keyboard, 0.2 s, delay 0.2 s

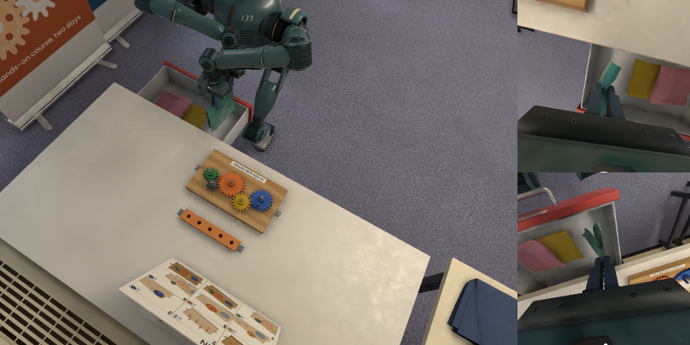R -59 1054 869, -4 95 -32, 85 -14 -51, 4. L -107 1058 788, 4 99 -16, -85 12 51, 11. Base. Camera 1955, 5 90 43, 100 -6 0

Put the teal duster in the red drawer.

R> d4 f16 s3 k1 l2 L> d4 f16 s3 k1 l2 x5
